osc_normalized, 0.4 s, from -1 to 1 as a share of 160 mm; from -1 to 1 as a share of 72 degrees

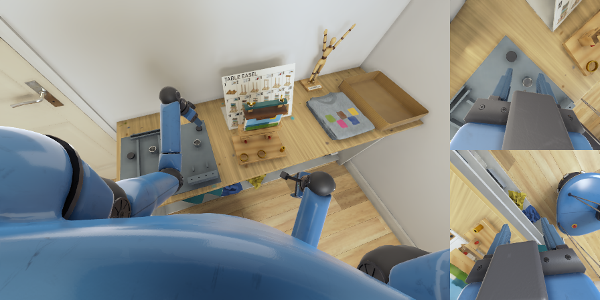R 360 -245 854, 25 -2 -97, -97 2 -25, 66. L 582 275 902, 29 -21 -94, -48 -88 5, 52. Base. Camera 94 14 1558, 47 10 -88, 21 -98 0

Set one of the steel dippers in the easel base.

[0.000, 0.000, 0.000, 0.000, 0.000, 0.000, -0.41, -0.290, 0.491, -0.184, 0.003, -0.033, -0.057, -0.11, 0.000, 0.000, 0.000]
